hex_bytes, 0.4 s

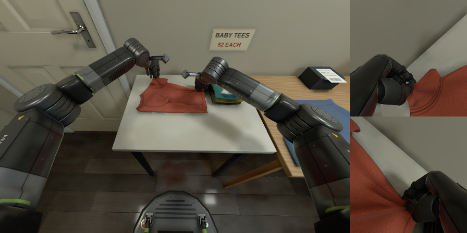R 122 442 497, 0 100 5, -2 -5 100, 0, tips 12 50 119, 23 56 125, 3 58 126, -13 50 122, -28 52 109. L -105 406 561, 1 100 6, -17 7 -98, 0, tips 16 -51 120, 23 -58 126, 3 -54 125, -13 -49 122, -28 -51 109. Base. Camera 1238, 0 81 59, 100 0 0

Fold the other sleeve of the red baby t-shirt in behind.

7FC8067BF7DE7FC803FFF8008008008008008008017EF7FB80080080080080080081C88975D8728067CEFFF800800800800800800800800800800800800800800800800800800
